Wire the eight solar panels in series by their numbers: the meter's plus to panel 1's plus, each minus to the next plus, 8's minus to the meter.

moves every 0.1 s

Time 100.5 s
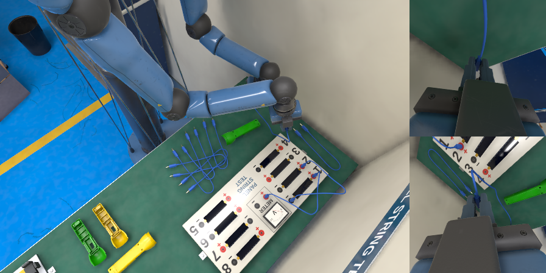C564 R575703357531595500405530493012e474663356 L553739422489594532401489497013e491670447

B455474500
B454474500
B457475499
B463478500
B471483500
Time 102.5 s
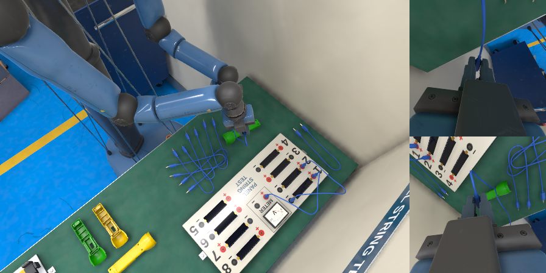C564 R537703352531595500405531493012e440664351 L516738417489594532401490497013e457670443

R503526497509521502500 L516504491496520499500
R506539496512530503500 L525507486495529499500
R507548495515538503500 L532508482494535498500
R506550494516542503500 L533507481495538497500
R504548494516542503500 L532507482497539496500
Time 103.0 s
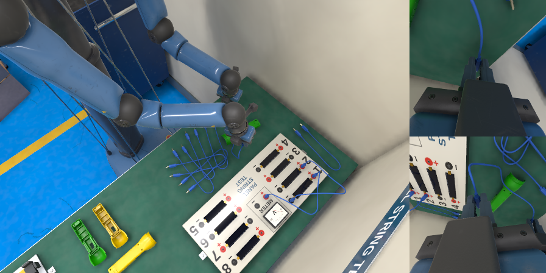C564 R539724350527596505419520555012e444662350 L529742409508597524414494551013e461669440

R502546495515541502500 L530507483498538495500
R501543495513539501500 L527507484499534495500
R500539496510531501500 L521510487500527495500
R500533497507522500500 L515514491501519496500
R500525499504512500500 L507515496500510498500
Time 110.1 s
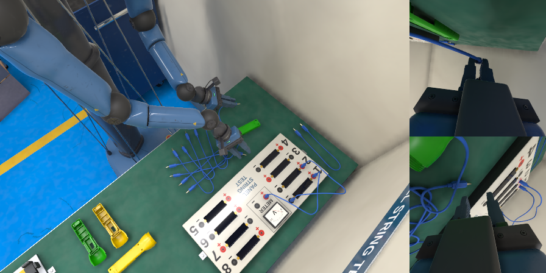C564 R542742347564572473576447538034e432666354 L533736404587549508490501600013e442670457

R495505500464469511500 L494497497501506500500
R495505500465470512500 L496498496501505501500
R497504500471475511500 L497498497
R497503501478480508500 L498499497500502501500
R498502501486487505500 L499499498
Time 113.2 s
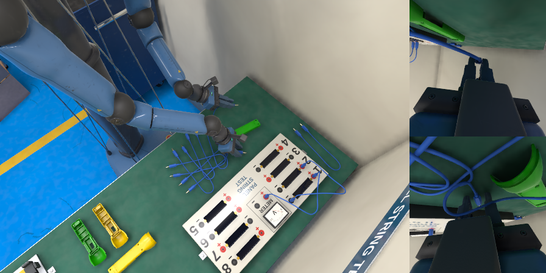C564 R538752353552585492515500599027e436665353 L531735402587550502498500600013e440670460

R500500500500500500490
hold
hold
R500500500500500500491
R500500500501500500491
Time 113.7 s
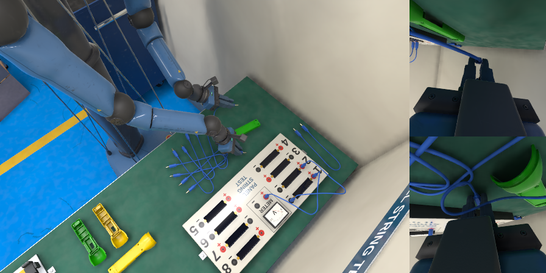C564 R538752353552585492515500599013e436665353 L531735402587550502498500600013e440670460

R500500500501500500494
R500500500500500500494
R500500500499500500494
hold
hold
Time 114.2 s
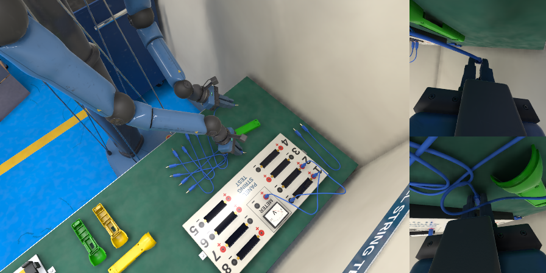C564 R538752353552585492515500599012e436665353 L531735402587550502498500600013e440670460

R500492500
R499485498501502500500 L499499500497499501500
R494483488505511501500 L494495501485493503500
R490484478508520502500 L487491503472486505500
R485486472510526503500 L483488503465481507500
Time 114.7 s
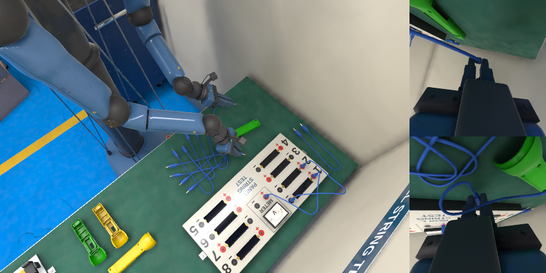C564 R535745348549586490531494595012e431667352 L528733403584554500486522597013e437669464

R483488470511530503500 L481486501462479509500
R481490469511531503500 L480486499461478511500
R480490469511531503500 L480486498462478512500
R478491469511531503500 L480487497463478514500
R476491469510532504500 L478488495464477516500
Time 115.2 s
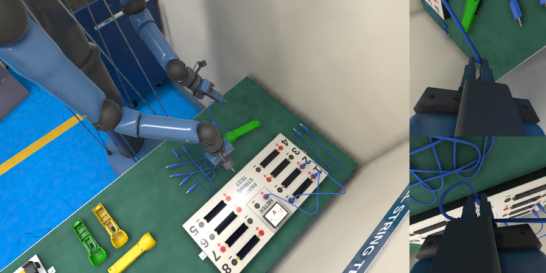C564 R524739331537592484578479559012e425668349 L517726403572568488443569545013e430666473

R475492469510532504500 L476489493465477517500
R474493469510532504500 L476490491467477519500
R472494470510533505500 L475492489469477522500
R471495470509533505500 L474494486470477524500
R470496471508532505500 L473496483472478526500
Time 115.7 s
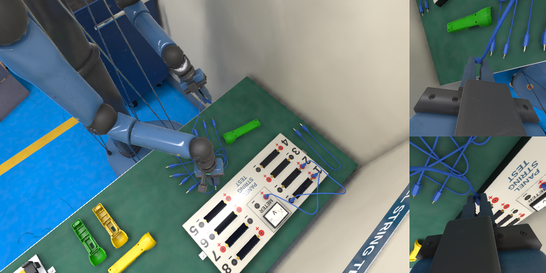C564 R509735314519597485598480497012e422669346 L503721397552580470415545473013e426664478

R469496472507532505500 L472499481475479529500
R467497473506532506500 L471501479478479531500
R466498474505532507500 L470502476481480532500
R465499476504531507500 L469505473484482534500
R465500478502530507500 L469507471487484536500
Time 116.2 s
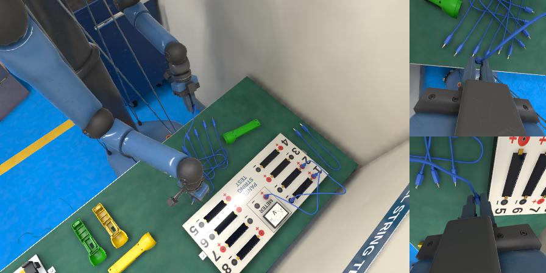C564 R491734300501600491579494439012e420669343 L487721385518585451428477434013e426665475

R464502481500529508500 L469508469490485538500
R463503484499527509500 L469510468493486538500
R463504488498524509500 L470512466497487539500
R464505492496522510500 L470513463500488540500
R465507495495519511500 L472514461504488539500
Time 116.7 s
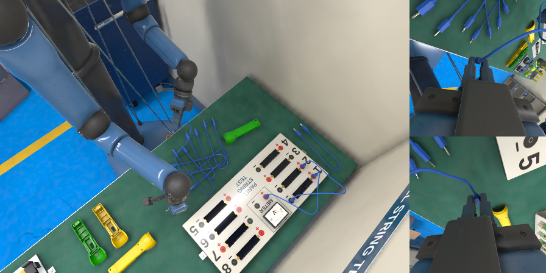C564 R470736292480598493540501409012e417670342 L470727367472576441484436425013e437669462

R466508498496515511500 L473516459508488539500
R467510502496511512500 L473517457512487539500
R469511506496509512500 L474518456516485538500
R471511508496506512500 L474519456519484535500
R473512509497503512500 L474520459521485532500
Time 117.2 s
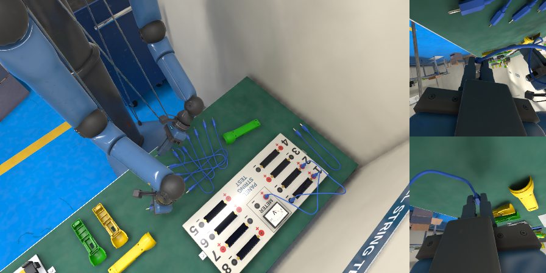C564 R453741294457590491520500402012e414670344 L455736343439557445545467417013e454670438

R478515508498501510500 L478520468519487525500
R485517506499500507500 L484520478515490517500
R493516503 L491519490508495508500
R498514501 L497516498
R500510501 L500511501
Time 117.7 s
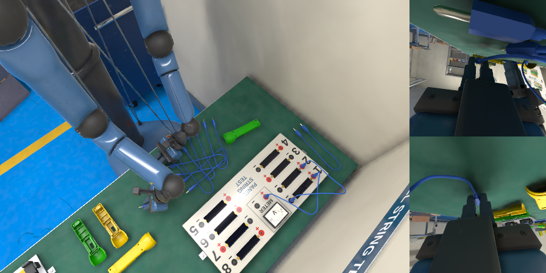C564 R445749296448585490519500402012e415670344 L447745333432550447562500421013e462664418

R500505501500500500522 L500506501500500500500
L500502500
hold
hold
L500500500
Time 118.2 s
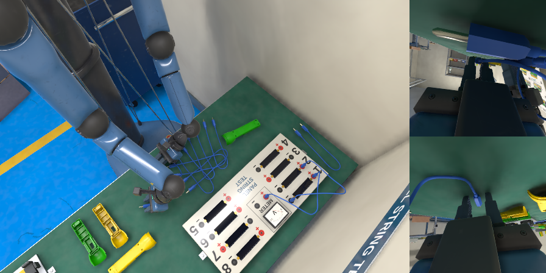C564 R445751297448585490519501402034e415670343 L448748333432550447562500421013e463663416

hold
R500499500
R500494500499500505500
R499490500497500512500
R499491500496500517500
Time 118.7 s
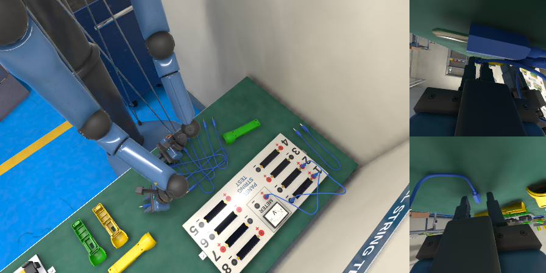C564 R445749297441580489519500402034e419669342 L447748333432550447562500421013e463663416

R498493500496500520500
R499494499497500519500
R499496499497500514500
R499497500498500508500
hold
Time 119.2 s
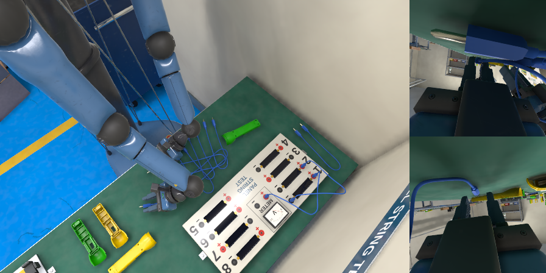C564 R445747296420558484519500402034e435664335 L448748333432550447562500421013e463663416

hold
hold
R499505501500499499493
R499509501
R500509501500499499500
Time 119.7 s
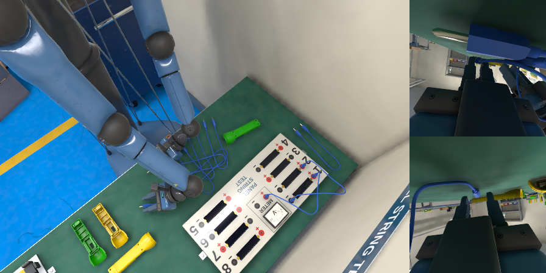C564 R444749297421559484520500402034e435664335 L448748333432550447562500421013e463663416

R501507500
hold
R500501500
hold
R500500501500500500473
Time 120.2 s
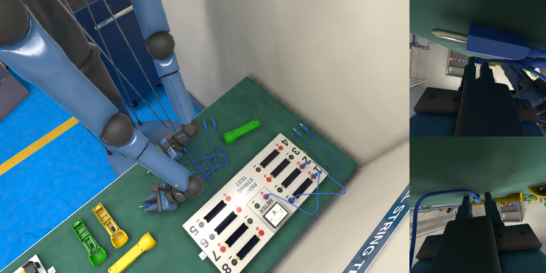C564 R444751297421559483521500402027e437663334 L448748333432550447562500421013e463663416

hold
hold
hold
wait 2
R500493499 L500493500
R501486498499501499500 L503485501499501499500
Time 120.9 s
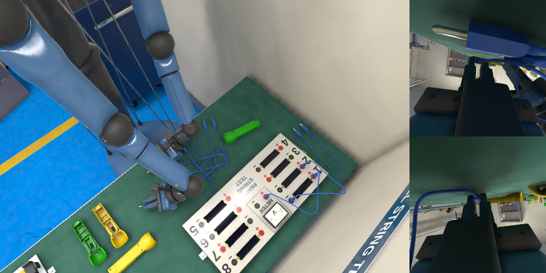C564 R444749297421559483521500402012e436664335 L448747333432550447562500421013e462663417

R508482494496506494500 L514477505494503495500
R517480488491512488500 L527471510489505490500
R524480483488517483500 L538469514487507485500
R528482481487519480500 L544468517486507480500
R530483481488518478500 L547468517486507477500
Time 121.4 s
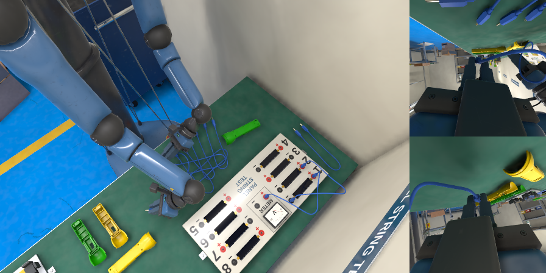C564 R454739290435575489494481402012e429666335 L464731339439555443550472418013e458668433

R532484483489516477500 L548469516488507474500
R535485487491511476500 L550470513490508471500
R539485492492505477500 L552471511492508469500
R545486498492498478500 L555473508494509467500
R548488503493492479500 L555476505496509466500
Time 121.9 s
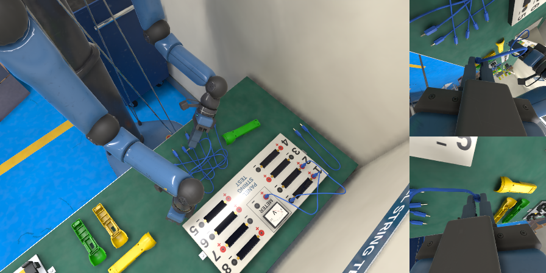C564 R475731284471594483469474409012e426667337 L492715345465571439512439422013e457670439

R542490506495490483500 L548481502498508472500
R532493506496490487500 L536486500500506479500
R517497504498494493500 L520493499501503488500
R504499501499498498500 L506498499
hold
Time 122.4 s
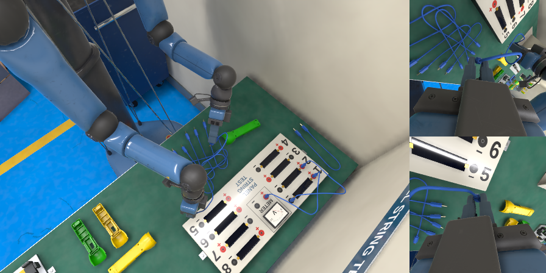C564 R490728286493596474476473407012e424668340 L508709346484579441484439423013e460669437

hold
hold
hold
B501499498
B507498493
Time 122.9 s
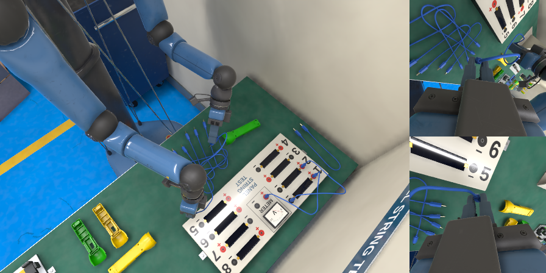C564 R489728285493596474476473407012e424668340 L508709346484579441484439423013e460669436

R500500500 B514497486
B521496478
B527495473
B531494469
B532493468
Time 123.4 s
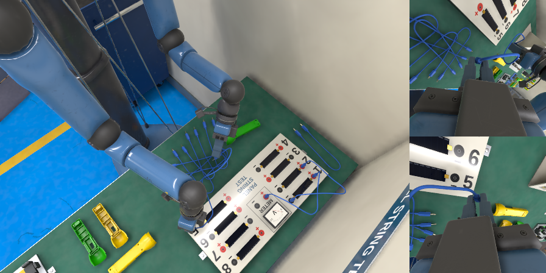C564 R488728272490596475468473409012e428668331 L512709330479579442478439424013e473669424

B531493468
B529494469
B525495473
B520496479
B514497486
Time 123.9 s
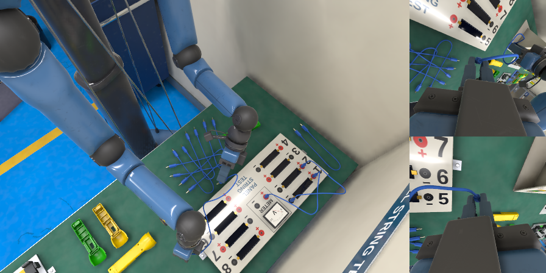C564 R486728254488596476458473413012e432668320 L515709309473579445470439427013e486669408

B506499493
hold
hold
hold
hold
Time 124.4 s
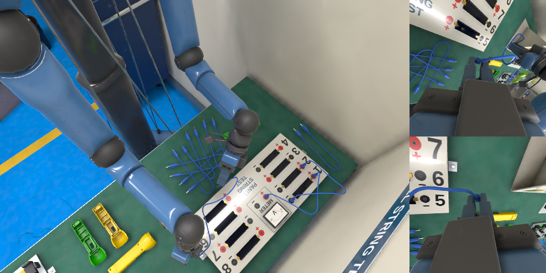C564 R485727253487596476457473414012e432668319 L515709308472579445469439428013e488669406

hold
hold
hold
hold
hold
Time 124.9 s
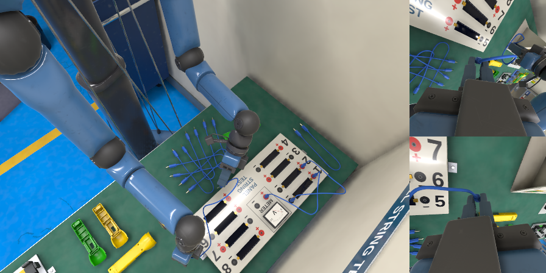C564 R485728252487596476457473414012e432668319 L516709307472579445469439427013e488669406

R512498509500497496500 L508497505500501494500
R528497517500493491500 L519496509500503488500
R542495525499490487500 L529495513501504483500
R551494532500488483500 L536494516502504480500
R554493536500488481500 L539492518503504478500
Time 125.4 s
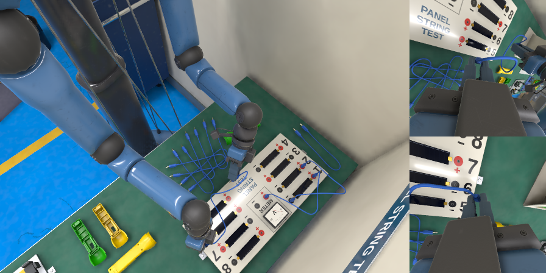C564 R499726261504597475464478409012e431669323 L525707312486583447454447429013e487669408

R555491537501488480500 L540491518504504477500
R554490538502488479500 L540492519506504477500
R553490538502489479500 L540493519508504478500
R550489537502491481500 L541496517508504479500
R545489534503493482500 L541502514508503481500
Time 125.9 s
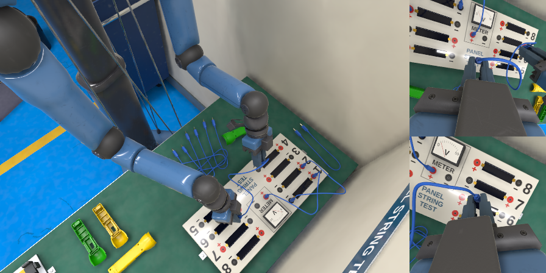C564 R531721283547586483479492403012e431669327 L550703323521588457430482430013e488669409

R535491527503494486500 L536513506507502486500
R523493518502496490500 L530523497505502490500
R512496509 L525534489503501494500
L520542483
L517545480
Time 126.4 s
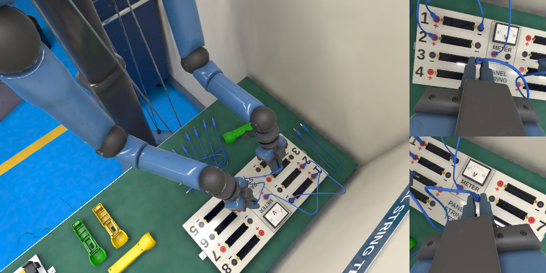C564 R542718292561579488484497401012e432669327 L566718320535586463427500432013e494667403

R500500500 L516544481
L513537484
L509528488
L505517493
L502508497
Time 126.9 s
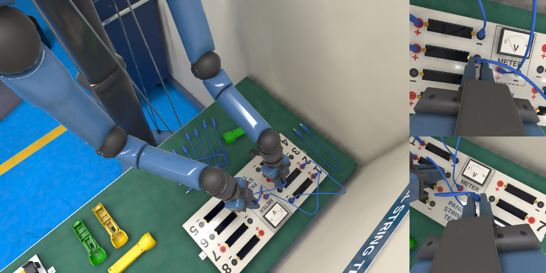C564 R543718292560579488484497401012e432669327 L573736313535586463427500432013e502662393

hold
hold
L499500500
hold
L500501499
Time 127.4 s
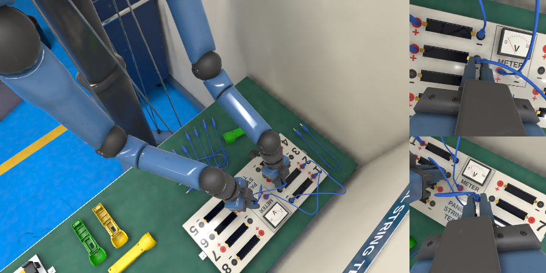C564 R543718292560579488484497401012e432669327 L573736312535586463427500432013e503662392

L501504499
L501508499500500501500
L500508499
L500506499
L499506500
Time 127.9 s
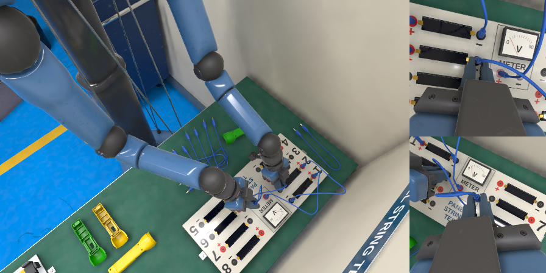C564 R542718292561579488484497401012e432669327 L573739312534586463427499431013e504661390

L499509501
hold
L500504500
hold
hold
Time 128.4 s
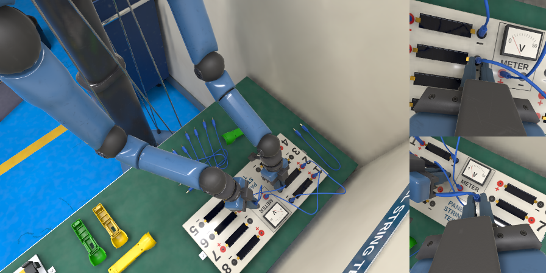C564 R543718292560579488484497401012e432669327 L573742312534586463427499432013e505660390

L499506500
L499510500
L500511500501501501500
L500510500
L499510501
